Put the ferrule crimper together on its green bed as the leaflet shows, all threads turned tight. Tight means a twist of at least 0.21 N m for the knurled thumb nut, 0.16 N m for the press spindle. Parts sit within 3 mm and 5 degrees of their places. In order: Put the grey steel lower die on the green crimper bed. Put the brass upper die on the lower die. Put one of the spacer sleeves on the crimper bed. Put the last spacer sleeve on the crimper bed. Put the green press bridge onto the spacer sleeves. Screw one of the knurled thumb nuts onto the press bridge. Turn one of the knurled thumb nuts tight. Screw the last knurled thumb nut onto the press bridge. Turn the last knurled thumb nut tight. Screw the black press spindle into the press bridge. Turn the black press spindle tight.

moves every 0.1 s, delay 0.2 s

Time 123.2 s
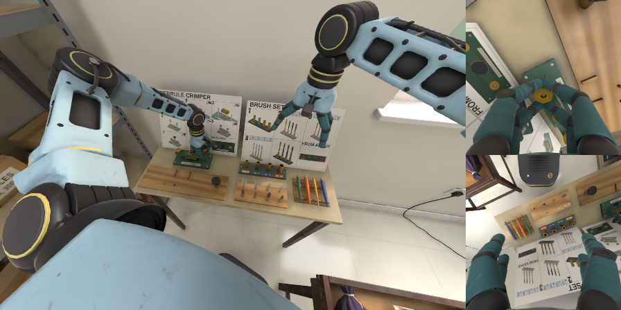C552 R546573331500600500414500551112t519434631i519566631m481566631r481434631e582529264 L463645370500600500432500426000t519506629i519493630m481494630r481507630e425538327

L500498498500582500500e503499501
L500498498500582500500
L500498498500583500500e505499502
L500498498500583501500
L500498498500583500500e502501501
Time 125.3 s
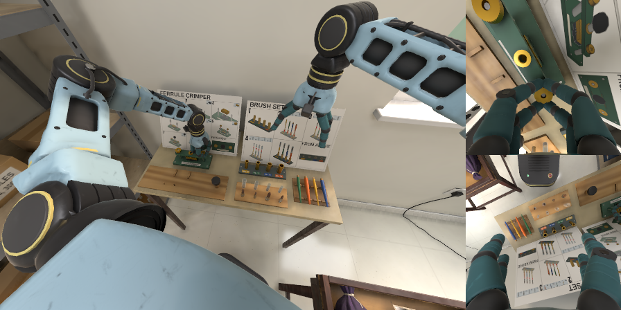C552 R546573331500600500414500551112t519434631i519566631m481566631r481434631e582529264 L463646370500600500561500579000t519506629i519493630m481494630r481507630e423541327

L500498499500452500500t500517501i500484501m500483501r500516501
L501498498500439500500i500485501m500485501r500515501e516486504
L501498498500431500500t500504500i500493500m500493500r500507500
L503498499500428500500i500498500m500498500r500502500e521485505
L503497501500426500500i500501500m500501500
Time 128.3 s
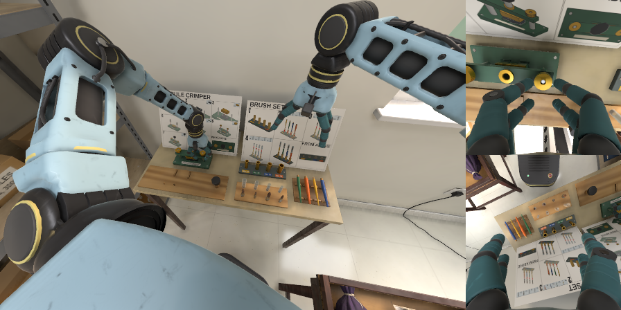C552 R546573331500600500414500551112t519434631i519566631m481566631r481434631e582529264 L463643366500600500600500501029t519523631i519477631m481477631r481523631e433528327

L504499500501474500500
hold
hold
hold
hold
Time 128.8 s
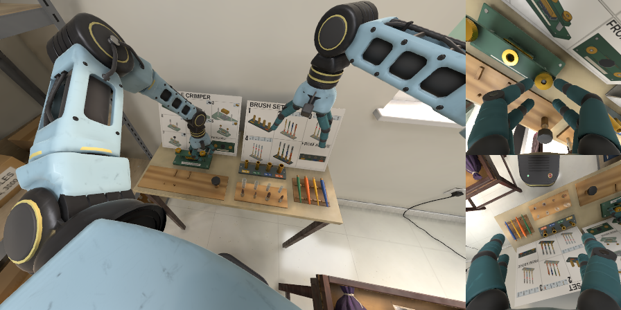C552 R545573331500600500414500551112t519434631i519566631m481566631r481434631e582529264 L465643366500600500590500544029t519523631i519477631m481477631r481523631e438526328

hold
Lt500495500i500505500m500505500r500495500
hold
Lt500495500i500505500m500505500
Lt500499500i500505500m500505500r500495500
Li500501500m500505500r500495500
Lm500505500r500495500
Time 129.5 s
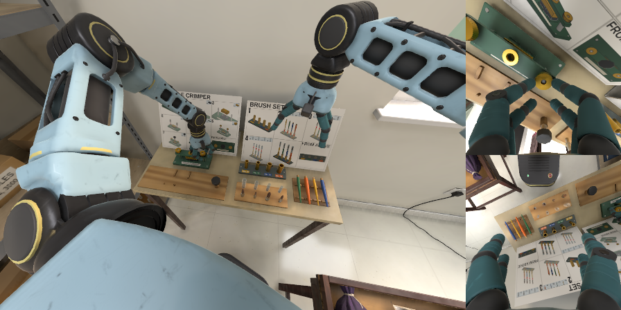C552 R546573331500600500414500551112t519434631i519566631m481566631r481434631e582529264 L465643366500600500589500545022t519519631i519481631m481482631r481519631e438526328

Lt500500499i500500499m500505500r500495500
Lm500505500r500495500
Lm500505500r500495500
Lm500505500r500495500
Lt500501500m500505500r500495500
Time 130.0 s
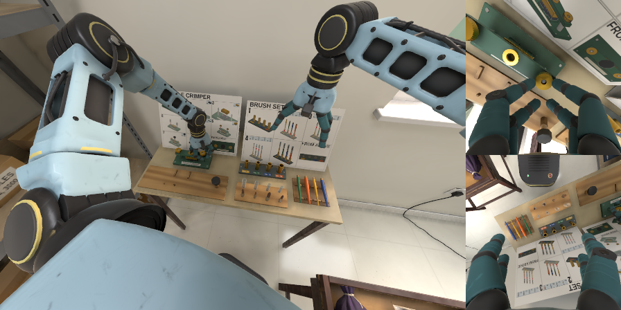C552 R546573331500600500414500551112t519434631i519566631m481566631r481434631e582529264 L465643366500600500589500545023t519520631i519481631m481488631r481512631e438526328

Lm500505500r500495500
Lt500496499i500506498m500506497r500494497
Lt500494499i500509497m500508496r500492496
L501499499
Li500507498
L501500499500501500500
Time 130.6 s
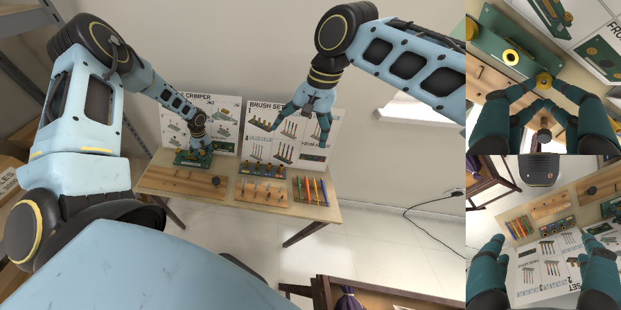C552 R546573331500600500414500551112t519434631i519566631m481566631r481434631e582529264 L465643366500600500589500545020t519519630i519483630m481494631r481507631e438526328

L501503499500502500500t500497499i500506499m500508497r500492497
L500506498500505500500t500496499i500506499m500510496r500490496
L499509498500510500500t500495499i500507498m500511495r500489495
L498510498499519500500i500508497m500512494r500488494
L496510498499530500500t500495498i500510497m500513493r500487493
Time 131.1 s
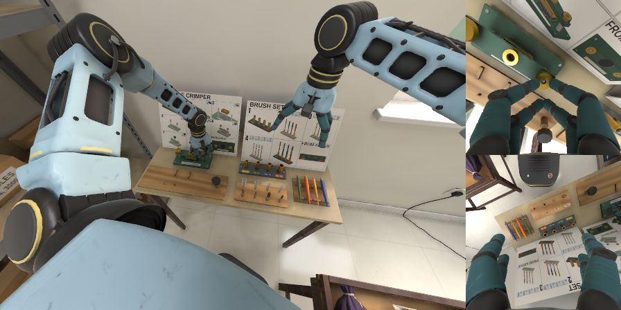C552 R546573331500600500414500551112t519434631i519566631m481566631r481434631e582529265 L465643366500600501590500543012t519515630i519487629m481494631r481506631e438526328

L493510498498542500500t500494498i500511497m500515493r500485493
L491510499498553500500i500513496m500516492r500484492
L490510500498561500500t500494498i500514496m500517491r500483491
L490510502498565500500t500494498i500515495m500518490r500482490e478519499
L490510504498567500500t500493497i500516494m500519489r500481489e480519499
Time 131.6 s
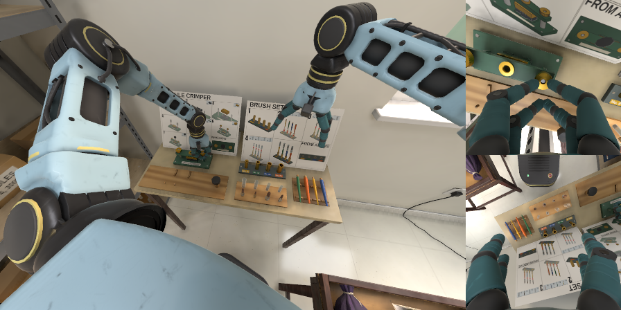C551 R546573332500600500414500550112t519434631i519566631m481566631r481434631e581529266 L463643367499600502600501505010t519513628i519486628m481495631r481506630e434529329

L491510506498567500500t500492497i500518493m500520488r500480488e482519499
L492509507498568500500e484519499
L494509508498568500500t500490497i500520492m500522487r500478487
L496509509498568501500i500521491m500523485r500477486
L498509510498567501500t500489496i500522491m500524485r500476485
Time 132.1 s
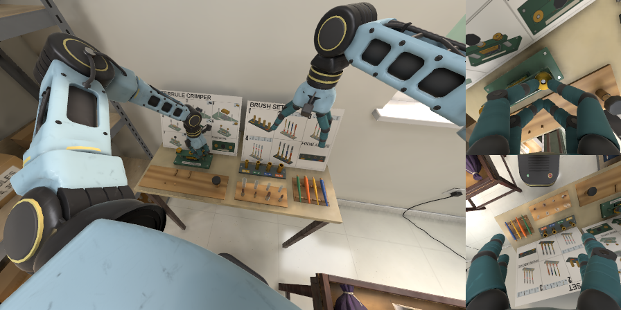C551 R546573332500600500414500551112t519434631i519566631m481566631r481434631e582530266 L460643369500600502569501428010t518513628i519487628m481495630r481505630e426533328

L500509510499567502500t501488495i500523490m500525484r500475484
L502509510499567502500t501487495i500524489m500526483r500474483e509509506
L504509509499567502500t501486494i500524488m500527482r500473482e512507507
L506509508500568502500t500485494i500525487m500528481r500472481e517502508
L507509507500568501500t500484493i500526486m500529480r500471480e516504508
